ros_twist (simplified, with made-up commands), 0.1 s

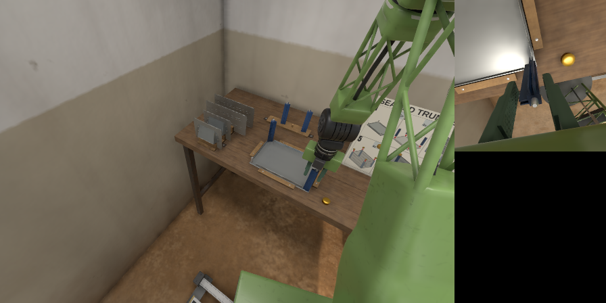R 542 47 87, 0 1 -100, -32 -95 -1, 38. Camera 17 217 706, 66 19 -73, 28 -96 0

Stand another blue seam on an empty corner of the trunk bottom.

twist: {linear: {x: 0.000, y: 0.000, z: 0.000}, angular: {x: 0.00, y: 0.00, z: 0.00}}
gripper: {position: 0.044}
